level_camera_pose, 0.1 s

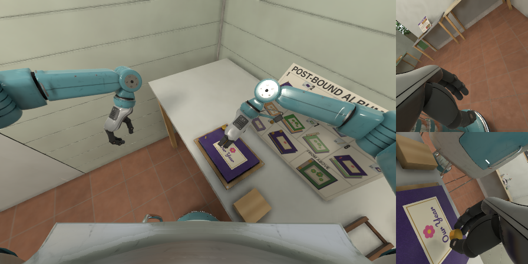R 113 444 275, -18 97 16, -68 0 -73, 18, tips 15 31 124, 24 63 125, 6 64 125. L -287 434 294, 0 100 0, 52 0 86, 33, tips 15 -23 124, 24 -70 125, 7 -71 126. Base. Head 0 54. Camera 1361, 0 81 58, 100 0 0
R528611319482597516432500427018t500500500i500500500m500500500 L428608323500600500552500586033t500500500i500500500m500500500 B500500500 E500500

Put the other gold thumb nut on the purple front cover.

R517611325480597514443500418003t501513496i499493498m500493498
